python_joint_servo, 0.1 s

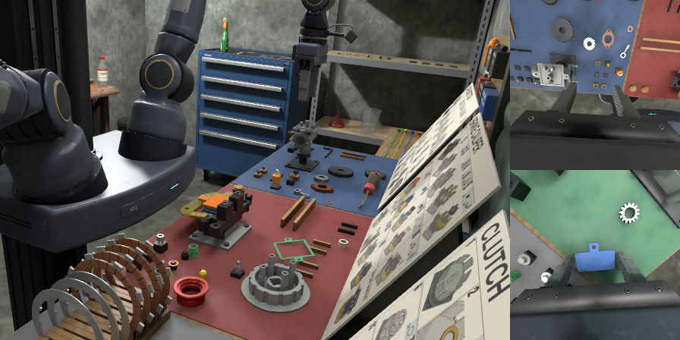R joints 57 54 -24 40 20 60 -33, 336 -795 16, 16 -14 -98, -66 -75 0, 73. L joints 14 4 5 103 -21 71 -2, 380 330 224, 0 0 -100, 0 -100 0, 60. Torso joints 531. Base. Camera 687 -714 411, -36 87 -34, 91 40 8
right.servo_j([1.002, 0.936, -0.423, 0.690, 0.350, 1.049, -0.578])
right.gripper.move(0.073)
left.servo_j([0.239, 0.066, 0.093, 1.797, -0.370, 1.244, -0.029])
left.gripper.move(0.060)
torso.move(0.531)
base.move(0.000, 0.000, 0.000)

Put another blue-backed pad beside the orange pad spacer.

right.gripper.move(0.055)
